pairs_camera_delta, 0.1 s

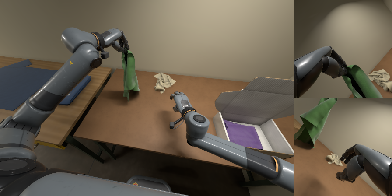R 155 29 612, -6 13 99, -10 -99 12, 40, tips 17 18 124, 26 75 125, 6 75 125, -15 75 121. L -105 -245 527, 35 13 93, -43 90 3, 0, tips 16 -38 124, 24 -51 125, 6 -51 125, -13 -47 121. Base. Head 9 49. Camera 626, 0 -66 -75

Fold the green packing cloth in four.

R: position x=+2 y=+6 z=-1 rotation rx=+2.5 ry=-0.4 rz=+0.3 grip=+1 thumb thumb_x=+0 thumb_y=+0 thumb_z=+0 index index_x=+0 index_y=+0 index_z=+0 middle middle_x=+0 middle_y=+0 middle_z=+0 ring ring_x=+0 ring_y=+0 ring_z=+0 | L: position x=+14 y=-12 z=-35 rotation rx=+3.5 ry=+1.6 rz=-2.0 thumb thumb_x=+3 thumb_y=-22 thumb_z=-9 index index_x=-1 index_y=+14 index_z=-6 middle middle_x=+0 middle_y=+6 middle_z=-4 ring ring_x=+0 ring_y=-1 ring_z=+0 | base forward=+0 left=+0 turn_left=+0.0
